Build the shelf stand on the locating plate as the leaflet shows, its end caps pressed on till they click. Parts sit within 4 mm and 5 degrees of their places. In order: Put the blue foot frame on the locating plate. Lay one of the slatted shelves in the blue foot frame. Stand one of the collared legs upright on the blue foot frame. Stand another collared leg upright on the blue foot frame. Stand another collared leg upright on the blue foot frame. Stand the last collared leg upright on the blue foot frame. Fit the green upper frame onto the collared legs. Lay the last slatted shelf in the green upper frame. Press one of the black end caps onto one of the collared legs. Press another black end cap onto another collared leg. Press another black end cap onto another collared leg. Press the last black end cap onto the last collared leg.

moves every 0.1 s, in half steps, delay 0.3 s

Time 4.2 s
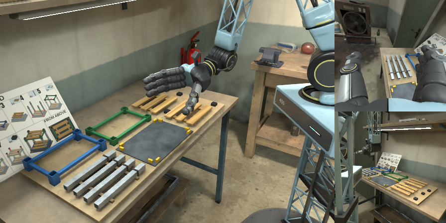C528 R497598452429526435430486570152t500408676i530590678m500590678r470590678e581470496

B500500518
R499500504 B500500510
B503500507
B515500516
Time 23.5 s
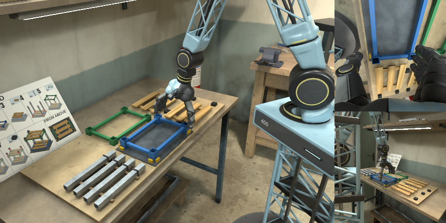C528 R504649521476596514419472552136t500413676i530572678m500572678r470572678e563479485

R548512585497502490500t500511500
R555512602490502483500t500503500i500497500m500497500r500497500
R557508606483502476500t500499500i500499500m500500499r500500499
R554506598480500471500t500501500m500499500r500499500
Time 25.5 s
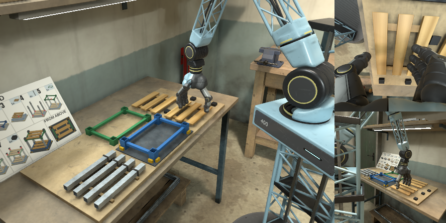C528 R529661562499600501417499555106t500434676i530564678m500563678r470563678e561492518

R500514500
hold
R500502500
hold
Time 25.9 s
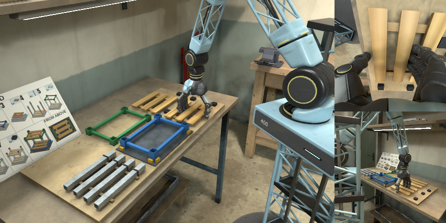C528 R529668562499600501417499555106t500434676i530564678m500563678r470563678e559495521

hold
Rt500501500i500499500m500499500r500499500
Rt500504500i500495500m500495500r500495500
hold
Rt500504500i500495500m500495500r500495500
Ri500495500m500495500r500495500
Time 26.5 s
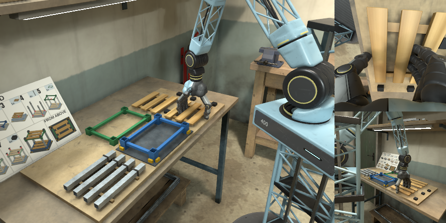C528 R529668562499600501417499555105t500435676i530563678m500563678r470563678e559495521

Rt500498500i500501500m500501500r500495500
Rt500508500i500496500m500496500
Rt500520499i500491500m500491500r500491500
R500498500t500530498i500485500m500485500r500487500
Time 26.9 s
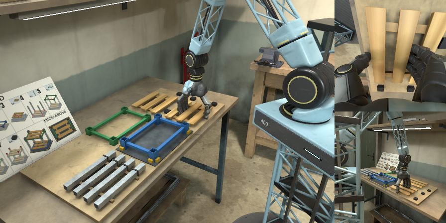C528 R529668562499600501417499555099t500436676i530559678m500559678r470558678e559495521

R500490500r500486500
R500480500t500530497i500482499m500483499r500483499
R500466498i500483499
R495454493502500502500t500529497m500484499r500484499
R483442478503502506500t500527497i500485499m500485499r500485499
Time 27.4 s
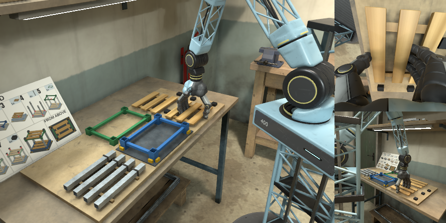C528 R529667562499600501417499555095t500439676i530558678m500558678r470557678e560494520

R467438455505502511500t500526497r500486499
R450442433506502515500t500525498m500486500
R440452418506502517500t500525498i500486499
R437468409506502513500t500524499i500487500m500487500r500488500
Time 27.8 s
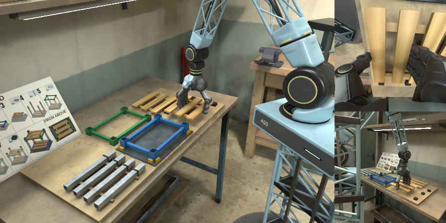C528 R527657559496600503417495556095t500439676i530558678m500557678r470557678e565486511

R441480412505500509500t500523499m500488500
R446492418i500488500
R453498427
R458502434498498500500
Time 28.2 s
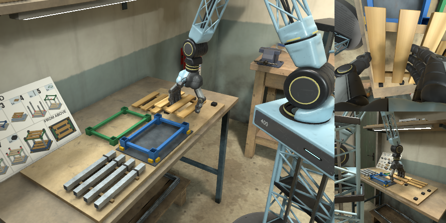C528 R514649542487599508419485556095t500439676i530557678m500557678r470557678e567480497

R458504434499498496500
R454504432497498494500
R449504427495498491500
R449504427493500489500
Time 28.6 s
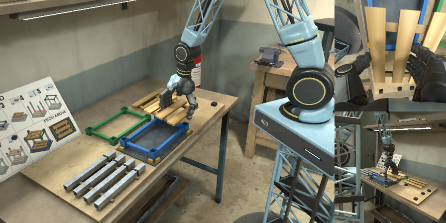C528 R505648527486599508418484556095t500439676i530558678m500557678r470557678e561480487

R451506429492500487500
R457508440493498489500
R467512457495498491500
R481514475497500496500
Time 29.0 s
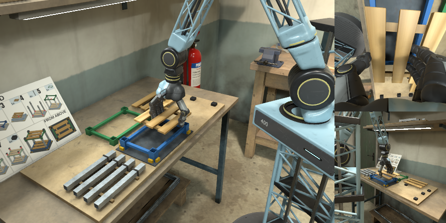C528 R495649511494600504417493556095t500439676i530558678m500557678r470557678e552483479

R492516487
R499510496498500500500
hold
hold
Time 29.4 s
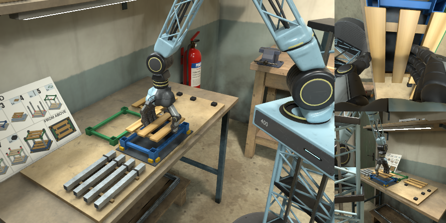C528 R489652503499600501417499555095t500439676i530558678m500557678r470557678e546486477

hold
hold
hold
hold
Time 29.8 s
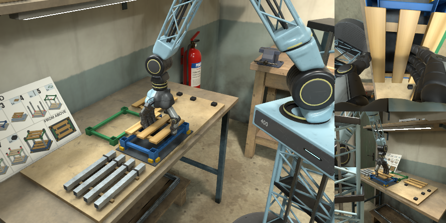C528 R489653503500600500417500555095t500439676i530558678m500557678r470557678e546487477

R500502500502500500500
R502506500
R502510500502498502500
R500510502
R500510500
R500510500
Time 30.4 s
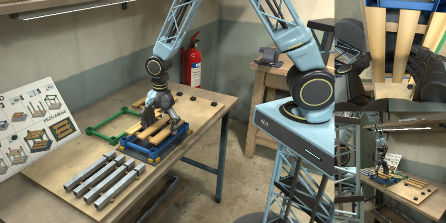C528 R489655503499600501416499555095t500439676i530558678m500557678r470557678e545487477

R500512500
R500510500
R500510500
R500510500
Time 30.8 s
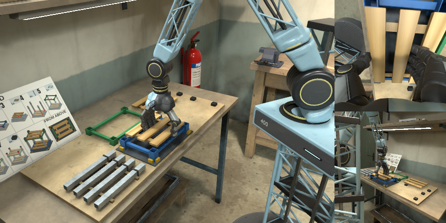C528 R489657503499600501416498555095t500439676i530558678m500557678r470557678e543489478

R500512500
R500512500
R502510500
R502510500
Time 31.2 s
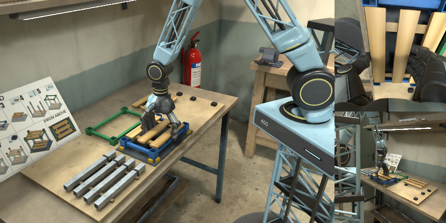C528 R489660503499600501416498555095t500439676i530558678m500557678r470557678e541490479

R500508500
R500498500
hold
R500500500
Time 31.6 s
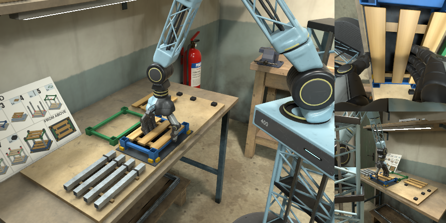C528 R489661503499600501416498555095t500439676i530558678m500557678r470557678e540491479

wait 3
R500500500t500516500i500491500m500491500r500491500
Rt500505500i500497500m500497500r500497500
Rt500499500i500501500m500501500r500501500
hold
Ri500501500m500501500r500501500
Rt500499500i500501500m500501500r500501500
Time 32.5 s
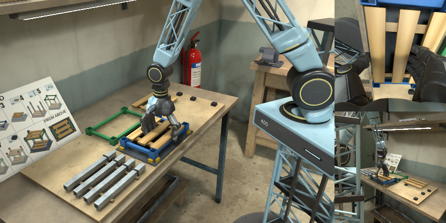C528 R489661503499600501416498555099t500437676i530559678m500558678r470558678e540491479

Rt500498500i500503500m500503500r500503500
Rt500497500i500503500m500503500r500503500
Rt500498500i500504500m500503500r500503500
Rm500503500r500503500
R500498500
R502490498
R502480498
R502466498t500501500i500499500m500499500r500500499
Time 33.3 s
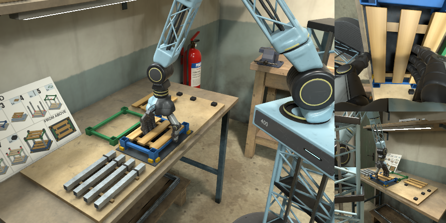C528 R489661503499600501416498555104t500434676i530562678m500562678r470561678e540491479

R502460498r500499500
R500472500
hold
hold
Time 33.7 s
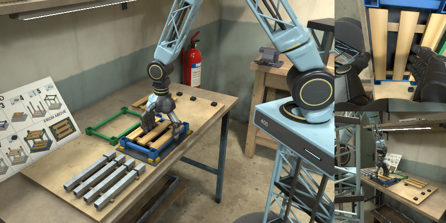C528 R489656502498600501416498555105t500435676i530563678m500563678r470562678e545487477

hold
R499496494500492500500t500502500i500498500m500499500r500498500
R494494485502480500500t500505500i500495500m500495500r500495500
R489490476502468502500t500509500i500492500m500492500r500491500
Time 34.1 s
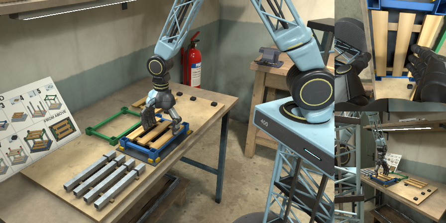C528 R489654503499600501416498555103t500435676i530562678m500562678r470562678e546486477

R486488468502456502500t500511500i500489500m500489500r500489500
R481484457502440502500t500509500i500488500m500489500r500488500
R475484446502424502500t500507500i500488500m500488500r500488500
R470482436502412502500t500505500i500488500m500488500r500488500
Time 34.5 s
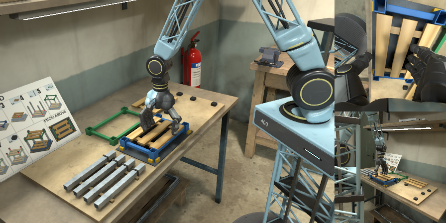C528 R488652499497600502408497539093t500441676i530557678m500557678r470556678e548485476

R468482433504408502500t500507500i500488500m500488500r500488500
R467486431504406502500t500509500i500488500m500488500r500488500
R465492427504404502500t500511500i500488500m500488500r500488500
R465500427504404501500t500512500i500488500m500488500r500488500
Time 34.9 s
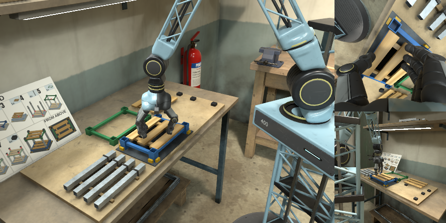C528 R482648487495600502402495483071t500448676i530543678m500543678r470542678e550484476

R463502425504406499500t500512500i500495500m500494500r500495500
R461504424504406497500t500512500i500495500m500494500r500495500
R459506424504406497500t500512500i500497500
R459506424504406497500t500505499i500495499m500495499r500495499
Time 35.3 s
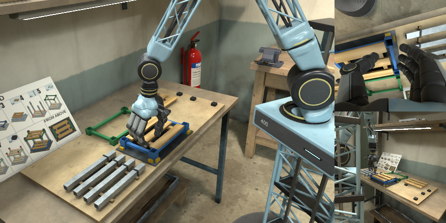C528 R475647472493600501436496423046t500460676i530529678m500529678r470528678e547485477

R460504422502406496500t500501500i500498500m500499500r500499500
R459502424502406496500t500502500
R461500426502406496500t500505499i500498500m500498500r500498500
R465500431501412494500t500513496i500494498m500494498r500494498
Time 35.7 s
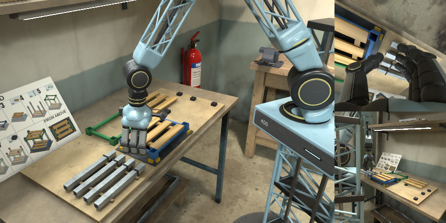C528 R467648456495600501499501400030t500471676i530525678m500524678r470524678e539491478

R468500437499420494500t500502500i500501500m500501500r500501500
R474502452499436496500i500502500m500502500
R480504465500454498500r500504501
R489508476500472500500
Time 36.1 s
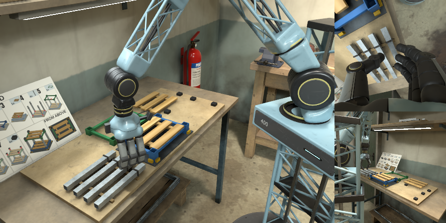C528 R459648440499600501561501421021t500477674i530521677m500521677r470521677e531499481

R494512487498484500500
R499510496
hold
hold
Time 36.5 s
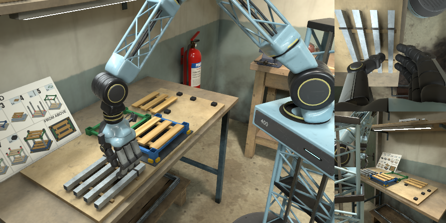C528 R456649434500600501582500443027t500474675i530524678m500524678r470524678e526503482

hold
hold
R502514500
R504530499500500502500
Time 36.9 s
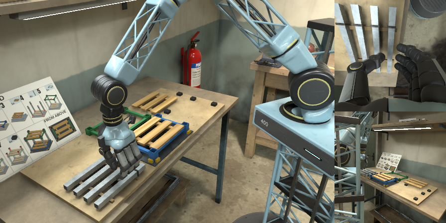C528 R456650433500600500583500444027t500474676i530524678m500524678r470525678e526504482

R504546497
R504550497498500502500
R502546498
R502540500
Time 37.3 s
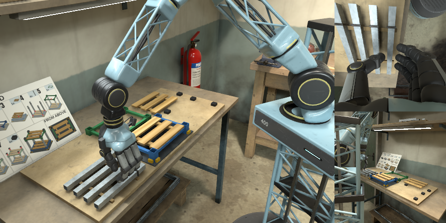C528 R456654433500600500583500444027t500474676i530524678m500524678r470525678e524506481

R500528500
R500518498
R500510500
hold
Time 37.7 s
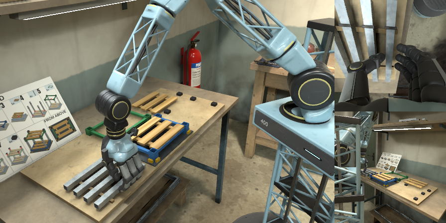C528 R456664433499600499583500444027t500474676i530524678m500524678r470525678e520510481

hold
hold
Rt500503500i500497500m500497500r500497500
Rt500504500i500494500m500496500r500495500
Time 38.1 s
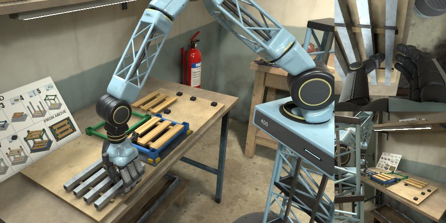C528 R456665433499600499583500444027t500474676i530524678m500524678r470525678e519511480

Rt500504500i500496500m500496500
Rt500499500i500496500m500496500r500495500
Ri500496500m500496500r500495500
Ri500496500m500496500r500495500
Rt500501500i500501500m500501500r500501500
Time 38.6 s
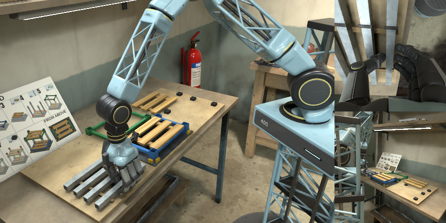C528 R456665433499600499583500444020t500477676i530520678m500520678r470520678e519511480

Rt500511497i500497499m500497499r500497499
Rt500520493i500492497m500492497r500492497
Rt500526489i500488495m500488495r500487495
R502492500i500487495m500488495e503498506
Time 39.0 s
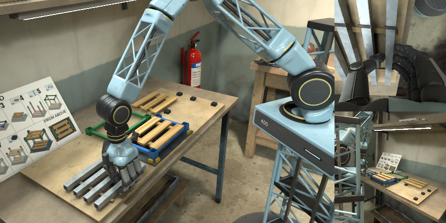C528 R456665433499600499583500444019t500476676i530518678m500518678r470517678e519511480

R500478500i500486494m500486495r500485494e511490509
R503460504502500500500i500486495e519480509
R507444509504500497500e528470504
R520432531513500490500m500487495e533464498
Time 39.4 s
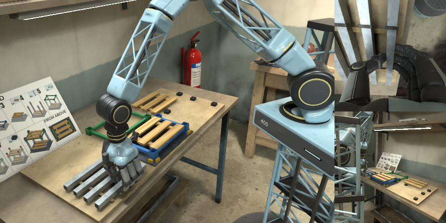C528 R456664433499600499583500444014t500480675i530517677m500517677r470517678e520510481

R539430559525500481500
R554434582534502474500
R562440595540502471500
R566444601545502467500
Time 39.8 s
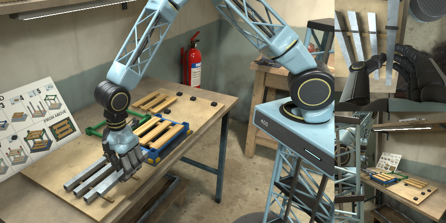C528 R461651440506599508583500444014t500480675i530517677m500517677r470517678e526503481

R567448605547502466500
R569452606547502466500
R569456606549502466500
R571458608551502464500
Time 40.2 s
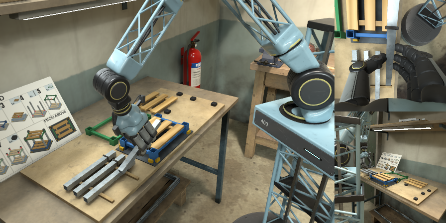C528 R475639461526590536582499443014t500480675i530517678m500517677r470517678e530498477

R571466608553502462500e472526486
R573472610553502462500e463536491
R574480614555502463500e455544492
R573486610555500463500e446554493
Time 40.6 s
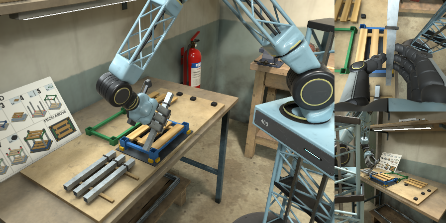C528 R490630484546564562581499441014t500480675i530517678m500517677r470517678e528500473

R569494606553500462500
R561500593547500468500
R547504573538500475500
R532510547524498483500e462548481
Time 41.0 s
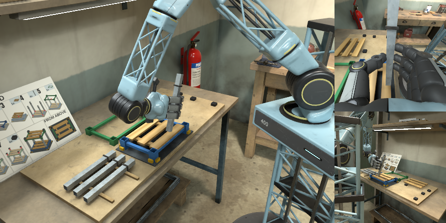C528 R505626507558524578580500440014t500480675i530517678m500517677r470517678e519510473

R517516524513498490500e474534470
R507514509e483522474
R502508502502500500500
hold
